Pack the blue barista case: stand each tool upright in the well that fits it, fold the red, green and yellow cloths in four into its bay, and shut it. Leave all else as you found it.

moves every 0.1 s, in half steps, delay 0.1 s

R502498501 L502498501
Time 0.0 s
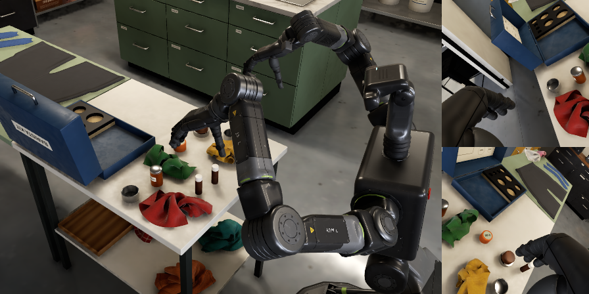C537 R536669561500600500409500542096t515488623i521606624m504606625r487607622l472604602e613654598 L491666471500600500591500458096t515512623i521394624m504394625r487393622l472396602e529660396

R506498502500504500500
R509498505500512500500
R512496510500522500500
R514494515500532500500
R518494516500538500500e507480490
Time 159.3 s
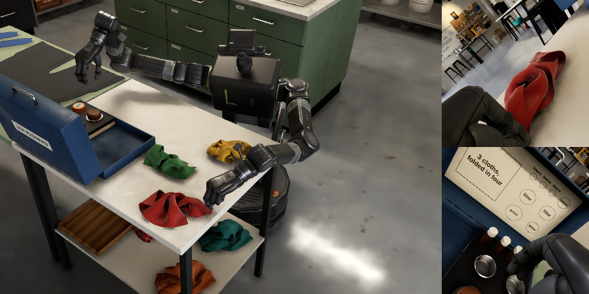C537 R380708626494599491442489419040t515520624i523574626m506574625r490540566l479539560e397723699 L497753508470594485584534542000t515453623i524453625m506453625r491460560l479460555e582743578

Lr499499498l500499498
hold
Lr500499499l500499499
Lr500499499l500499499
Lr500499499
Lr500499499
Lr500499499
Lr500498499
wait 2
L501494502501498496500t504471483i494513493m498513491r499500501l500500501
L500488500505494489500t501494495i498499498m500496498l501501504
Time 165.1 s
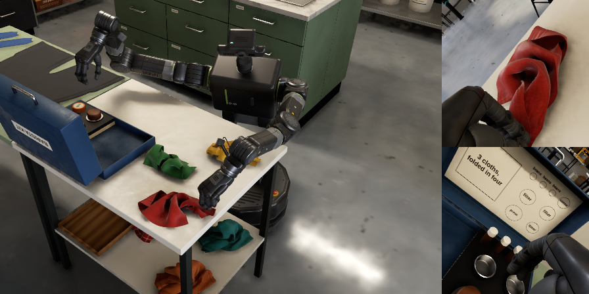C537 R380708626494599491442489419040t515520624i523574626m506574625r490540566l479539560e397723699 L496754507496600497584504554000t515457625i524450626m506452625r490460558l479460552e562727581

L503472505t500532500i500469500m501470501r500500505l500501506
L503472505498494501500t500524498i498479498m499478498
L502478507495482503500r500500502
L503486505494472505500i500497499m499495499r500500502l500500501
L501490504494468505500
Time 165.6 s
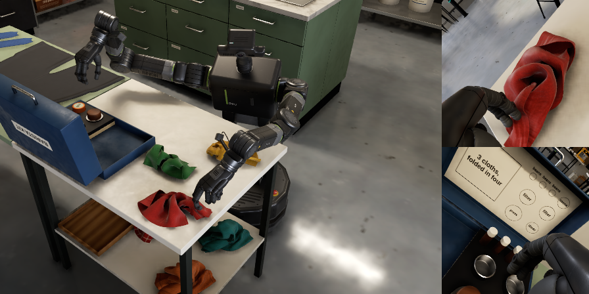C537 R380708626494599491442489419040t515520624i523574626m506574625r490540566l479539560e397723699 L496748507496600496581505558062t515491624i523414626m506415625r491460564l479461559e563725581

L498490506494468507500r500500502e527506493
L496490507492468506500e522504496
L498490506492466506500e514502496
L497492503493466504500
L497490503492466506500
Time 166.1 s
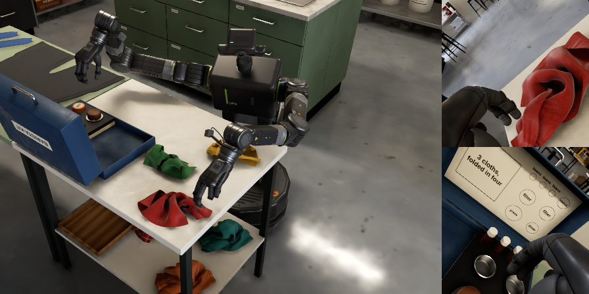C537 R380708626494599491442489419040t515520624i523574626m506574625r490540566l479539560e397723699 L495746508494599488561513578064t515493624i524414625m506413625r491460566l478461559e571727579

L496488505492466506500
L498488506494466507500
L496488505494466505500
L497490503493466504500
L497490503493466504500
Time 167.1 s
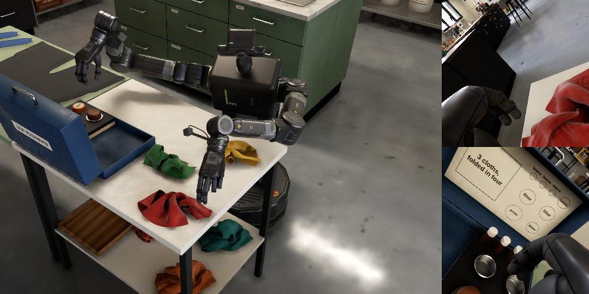C537 R380708626494599491442489419040t515520624i523574626m506574625r490540566l479539560e397723699 L493742508495597475518525595064t515493624i524414625m506413625r491460566l478461559e567726580

hold
hold
L498504491505512497500t500503500i500497500m500497500
L493512481511522497500t500505500i500495500m500495500
L490518476513526498500
L491520481511522497500
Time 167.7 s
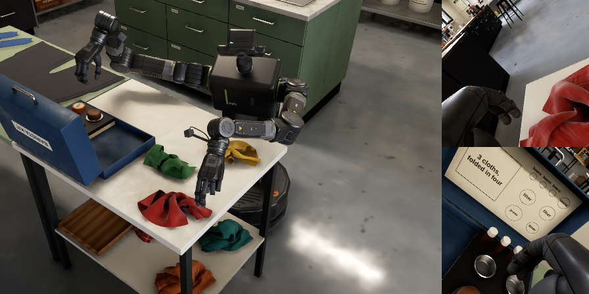C537 R380708626493599491442489419040t515520624i523574626m506574625r490540566l479539560e397723699 L492744506495598480525521594070t515495624i524411625m506411625r491460566l478461559e565726580

L496524486509516496500
L499526496507510498500
L501530498505508497500
L502530499504506499500
L502518501
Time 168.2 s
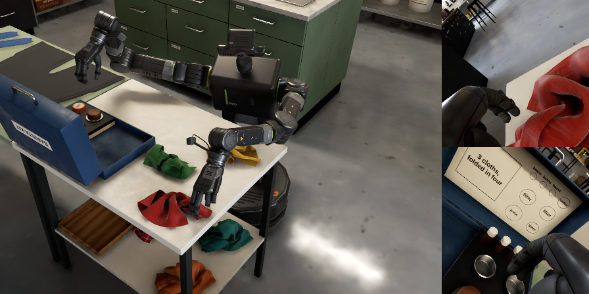C537 R380708626494599491442489419040t515520624i523574626m506574625r490540566l479539560e397723699 L491751503496599488539512591074t515498624i524409625m506409625r491460566l478461559e560727582

hold
L503498503500500500500
hold
hold
Lt500495500i500504500m500503500
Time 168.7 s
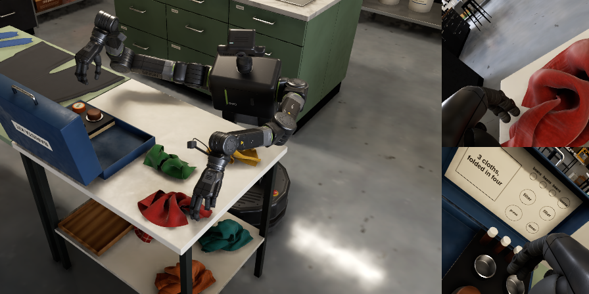C537 R380708626494599491442489419040t515520624i523574626m506574625r490540566l479539560e397723699 L490753503496599490540511591074t515498624i524409625m506409625r491460566l478461559e559728582

Lt500492500i500506500m500505500
Li500506500m500505500
Lt500494500i500506500m500505500
Lt500494500i500506500m500505500
Li500505500m500505500
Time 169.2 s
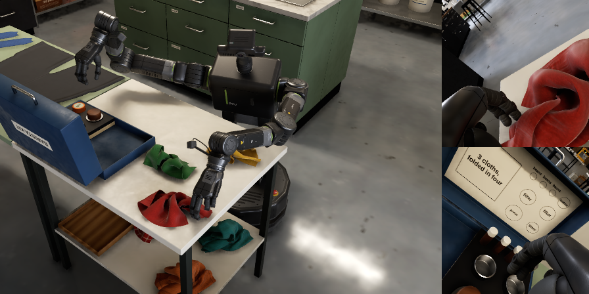C537 R380708626494599491442489419040t515520624i523574626m506574625r490540566l479539560e397723699 L490754503496599490540511591058t515489624i524417625m506415625r491460566l478461559e559728582

Lt500496500i500505500m500505500
Lt500496500i500505500m500505500
Lt500496500i500505500m500505500
Li500505500m500505500
Lt500497500i500505500m500505500
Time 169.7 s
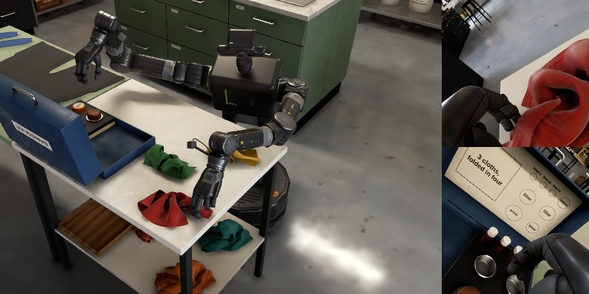C537 R380708626494599491442489419040t515520624i523574626m506574625r490540566l479539560e397723699 L490754503496599490540511591044t515483624i524425625m506423625r491460566l478461559e559728582

Lt500497500i500505500m500505500
Lt500496500i500505500m500505500
Li500505500m500505500
Lt500496500i500505500m500505500
Li500505500m500505500
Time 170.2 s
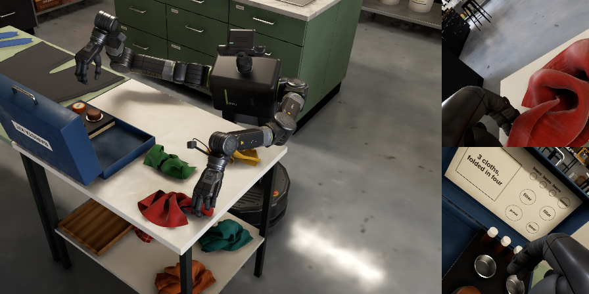C537 R380708626494599491442489419040t515520624i523574626m506574625r490540566l479539560e397723699 L490754503496599490540511591031t515478624i524433625m506431625r491460566l478461559e559728582

Lt500496500i500505500m500505500
Lt500496500i500505500m500505500
Lt500496500i500505500m500505500
Lt500496500i500505500m500505500
Lt500496500i499505500m500505500
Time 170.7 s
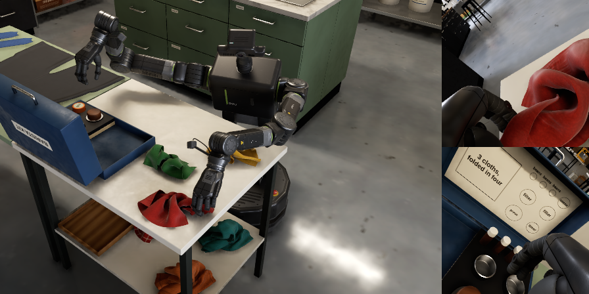C537 R380708626494599491442489419040t515520624i523574626m506574625r490540566l479539560e397723699 L490754503496599490540511591018t515473624i524441626m506439625r491460566l478461559e559728582

Lt499496500i499506500m500505500
Lt500495500i500506500m500505500
Lt500495500i500506500m500505500
Lt500495500i500507499m500505500
Lt500494500i499507498m500506500
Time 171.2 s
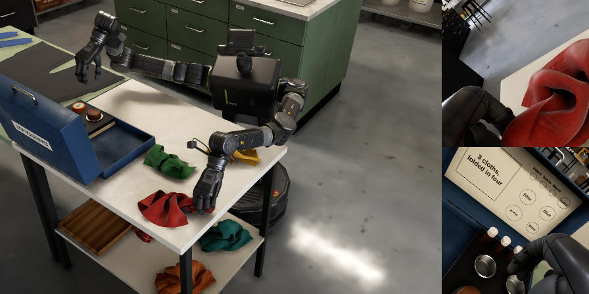C537 R380708626494599491442489419040t515520624i523574626m506574625r490540566l479539560e397723699 L490753503496599490540511591006t515468625i524447626m506447626r491460566l478461559e559728582

Lt500493499m500506499
Lt501489497i498506498m500505497r500500499
Lt504472489i495513494m499512492r499500497l501499498
Lt506459480i493519490m498519488
Lt507457477i493522489m497521487r500500497l501499497
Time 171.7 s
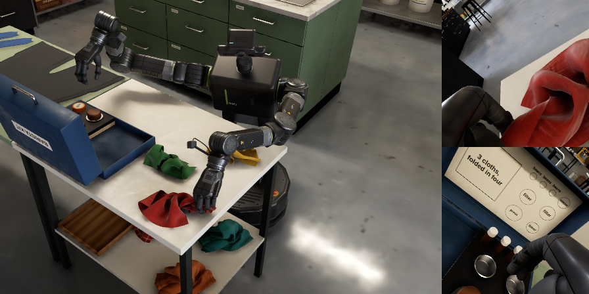C537 R380708626494599491442489419040t515520624i523574626m506574625r490540566l479539560e397723699 L490753503496599490540511591001t513466625i521451625m508449626r490460564l479461558e559728582

Lr500500497
Lm497521486r500500497l500500498
Li492520489m497522486r500500497l500500498
Lt507457477r500500497l500500498
Ll500499498
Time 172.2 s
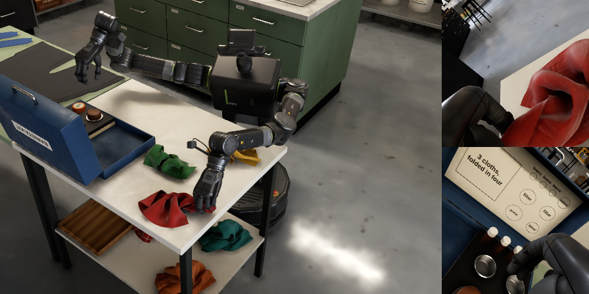C537 R380708626494599491442489419040t515520624i523574626m506574625r490540566l479539560e397723699 L490753503496599490540511591000t513465625i524452625m507449626r490460560l479460554e559728582

Lr500499497l500499498
Ll500499498
L501492502
L501484504498502501500r500499499l500499499
L498472508493504502500
L497462510491504504500r500499499
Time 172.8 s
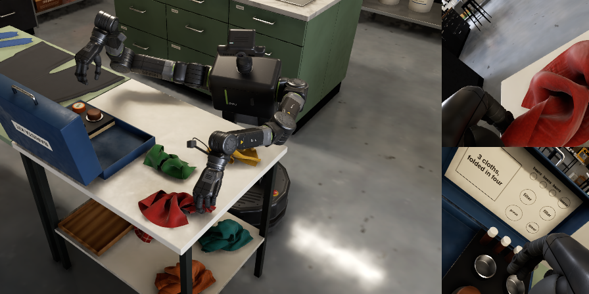C537 R380708626494599491442489419040t515520624i523574626m506574625r490540566l479539560e397723699 L490752503496599490540511591000t513465625i524452625m507449626r490459557l478459551e559728582

L497452512490506505500r499499499e515484498
L496444515488508507500r499499499
L496436520485510510500
L495434526484514512500r500499500
L497430526482514511500
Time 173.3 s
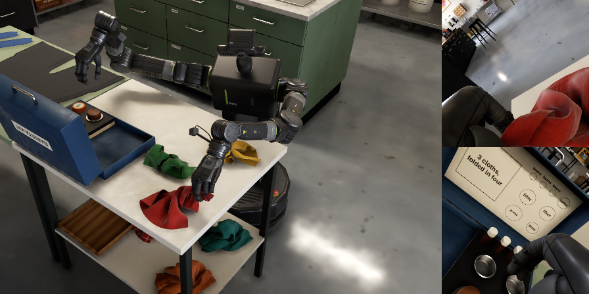C537 R380708626494599491442489419040t515520624i523574626m506574625r490540566l479539560e397723699 L488740506490597480545523587000t514465625i524452625m507449626r490457556l478458551e565725581

L495430526482514511500
L495430526483514510500
L497432526485514510500
L501432532485512510500e525484499
L513434535489508509500
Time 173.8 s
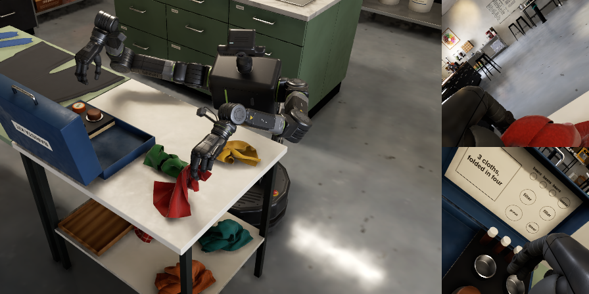C537 R380708626494599491442489419040t515520624i523574626m506574625r490540566l479539560e397723699 L486723512478592467552540576000t514465625i524451625m507449626r490457556l478458551e573723579

L521432542491506508500
L523432542491506508500
L523432542492506506500
L522432540492506506500
L522432540492506506500
